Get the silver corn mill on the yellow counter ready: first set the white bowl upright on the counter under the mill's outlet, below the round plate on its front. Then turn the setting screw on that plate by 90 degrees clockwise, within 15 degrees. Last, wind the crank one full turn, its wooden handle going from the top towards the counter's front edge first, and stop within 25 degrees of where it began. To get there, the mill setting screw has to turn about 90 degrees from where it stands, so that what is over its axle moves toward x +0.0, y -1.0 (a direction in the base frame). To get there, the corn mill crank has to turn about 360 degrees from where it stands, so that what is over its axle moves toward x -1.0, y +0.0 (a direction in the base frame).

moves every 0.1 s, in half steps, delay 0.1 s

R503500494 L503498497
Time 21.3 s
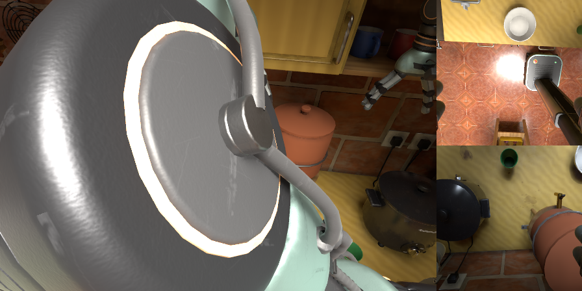C538 R619583401500600500401500514126t500425646i512574647m488574647e639549327 L502551343500600500599500486126t500575645i512426647m488426647e492516267

hold
L500502500
L497508503500498497500
L491516508500498494500
R502498493e500494497 L488524514499498493500
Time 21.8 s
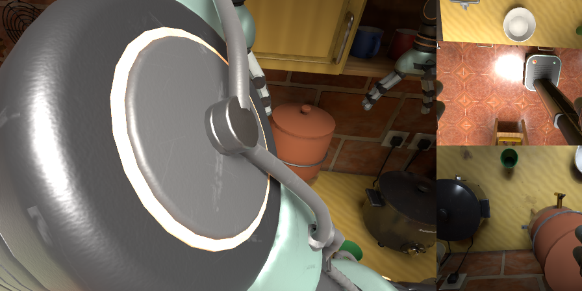C538 R619583401500600500401500514126t500425646i512574647m488574647e639551328 L501553344502600500599498487126t500575645i512426647m488426647e490518268

Re500492497 L485534520497496491500
L483542522497496491500
L483550525497494489500
L483558528496492487500
L481568529496492487500
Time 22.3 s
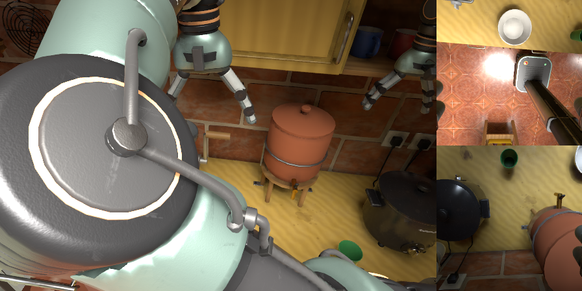C538 R619583401500600500401500514126t500425646i512574647m488574647e639549328 L496566351513599497599487492126t500575645i512426647m488426647e480527276

L481576529496492484500
L484584529495490483500
L487592527493488484500
L490600524493488484500
L494606520492486483500
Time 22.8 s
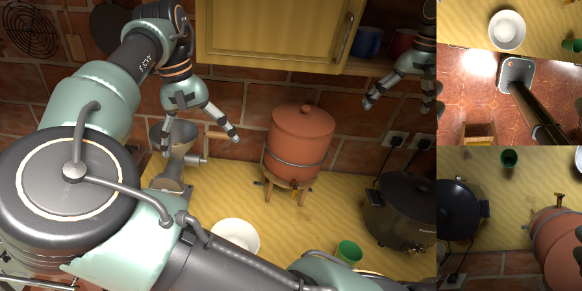C538 R619583401500600500401500514126t500425646i512574647m488574647e639549328 L492587359527596494596473502126t500575645i512426647m488426647e471542283

L498608516490486481500
L504610510489486483500
L508612506490484484500
L514612500490484484500
L519614493488484484500
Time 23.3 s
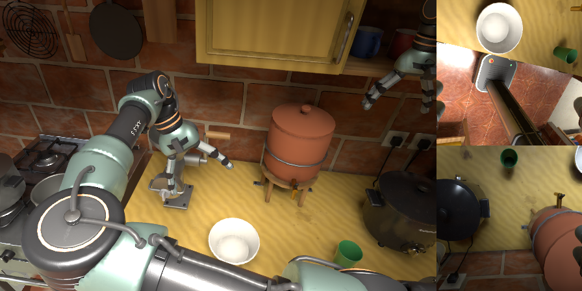C538 R619582401500600500401500514126t500425646i512574647m488574647e639549328 L492618364544589490589458518126t500575645i512426647m488426647e464567289

L520608486488484487500e500584503
L524600485488486487500
L529594481488486487500
L530586479489486488500
L527576479490488490500
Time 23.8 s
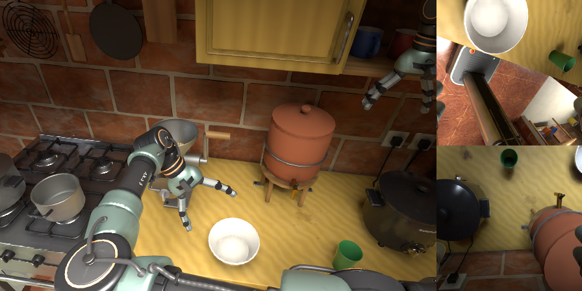C538 R619582401500600500401500514126t500425646i512574647m488574647e639549328 L499646361558581486579450536126t500575645i512426647m488426647e464592290

L526564478492490491500
L526556481492490494500
L522544482493492496500
L519534485494494494500
L512520489
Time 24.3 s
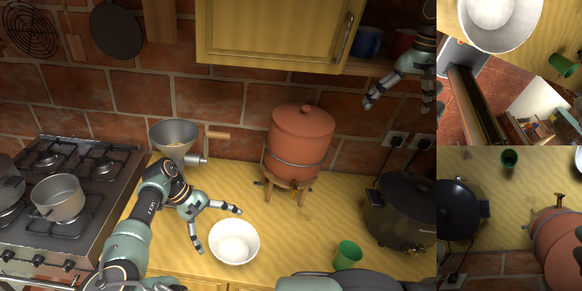C538 R619582401500600500401500514126t500425646i512574647m488574647e639549328 L505663357565574485571447547126t500575645i512426647m488426647e467606287

L507510493499498499500
hold
hold
hold
hold
L503496494
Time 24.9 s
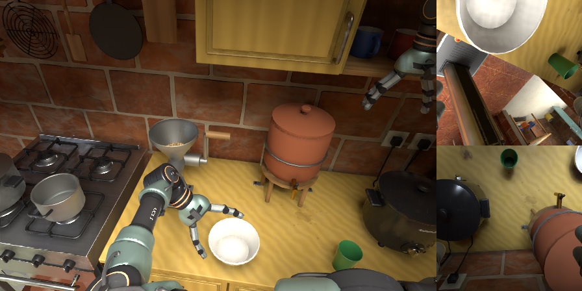C538 R619583401500600500401500514126t500425646i512574647m488574647e639549328 L506665357566574485570447548126t500575645i512426647m488426647e468608286

L503494492
L503494492
hold
hold
L501502496500498500500t500498500i500502500m500502500
L499510496500496500500t500490500i500510500m500510500
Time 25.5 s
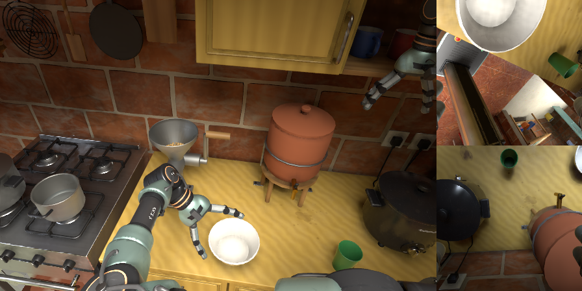C538 R619582401500600500401500514126t500425646i512574647m488574647e639549328 L506664356566574485570447548126t500575645i512426647m488426647e467606286

L494520494500492500500t500488500i500512500m500512500
L492532491500486500500t500489500i500511500m500511500
L489542491500482500500t500492500i500511500m500511500
L489548491500480500500t500493500i500511500m500511500
L487554493500478500500t500494500i500511500m500511500
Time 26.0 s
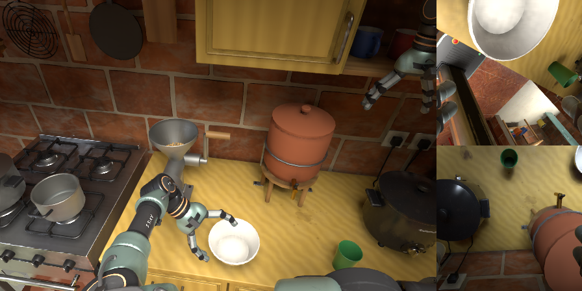C538 R619583401500600500401500514126t500425646i512574647m488574647e639549328 L504672356567574491565447555105t500562646i512440647m488440647e467606284

L487552493500478500500t500494500i500511500m500511500
L490546493500482500500t500494500i500511500m500511500
L492536494501484501500t500493500i500511500m500511500
L494524494501488501500t500492500i500511500m500511500
L497514494t500491500i500512500m500512500
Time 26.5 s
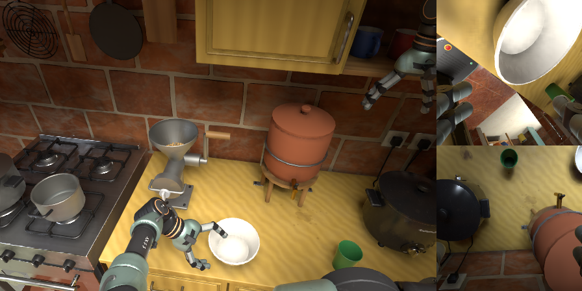C538 R619583401500600500401500514126t500425646i512574647m488574647e639549328 L501686355568573504553447566076t500551646i512458647m488458647e468611279

L499506496500498500500t500491500i500512500m500512500
Lt500491500i500505500m500505500
Lt500491500i500506500m500506500
Lt500489500
Lt500499499i500502499m500502499
